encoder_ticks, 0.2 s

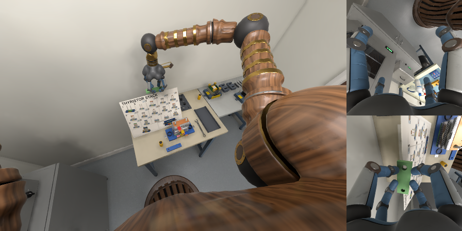R joints 38 102 -100 100 98 -77 -72, 705 -146 314, 4 0 -100, -68 73 -2, 43, tips 0 -32 177, 33 5 176, 4 31 176, -33 -6 177. L joints 7 110 60 143 -126 -91 -66, 127 527 514, 0 0 -100, 0 -100 0, 195, tips 0 110 179, 110 0 179, 0 -110 179, -110 0 179. Torso joints 476. Base. Head -22 55. Camera 104 -27 850, 53 -22 -82, -38 -93 0
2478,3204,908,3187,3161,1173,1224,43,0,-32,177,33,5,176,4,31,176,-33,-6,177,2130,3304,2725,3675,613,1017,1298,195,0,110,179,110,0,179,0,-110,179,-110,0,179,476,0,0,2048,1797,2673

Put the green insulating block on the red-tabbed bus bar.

2542,3211,903,3288,3149,1193,1256,29,0,-22,172,19,0,170,0,18,170,-20,0,170,2129,3304,2723,3674,611,1016,1299,195,0,110,179,110,0,179,0,-110,179,-110,0,179,475,0,0,2048,1798,2673
